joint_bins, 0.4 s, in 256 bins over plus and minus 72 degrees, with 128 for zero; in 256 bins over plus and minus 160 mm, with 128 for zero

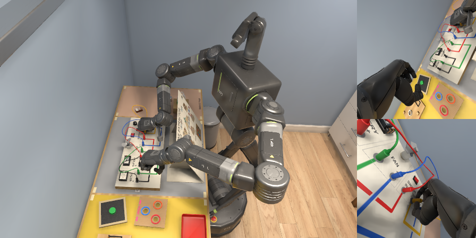R joints 54 34 -91 104 14 -102 84, 421 -216 35, -8 -44 -89, 95 -30 6, 1, tips 15 35 105, 18 57 108, 6 45 62, -10 43 56, -22 41 51. L joints 99 59 -104 112 75 -42 8, 484 196 251, 19 8 -98, -65 76 -7, 9, tips 18 -30 106, 18 -64 108, 6 -44 74, -10 -40 66, -21 -39 59. Torso joints 375. Base. Camera 599 761 1118, -26 -66 -70, -94 33 4

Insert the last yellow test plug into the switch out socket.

128 128 128 128 128 128 128 0 128 128 128 128 128 128 128 128 128 128 128 128 128 128 128 128 128 128 128 128 128 128 25 128 128 128 128 128 128 128 128 128 128 128 128 128 128 128 128 128 128 128
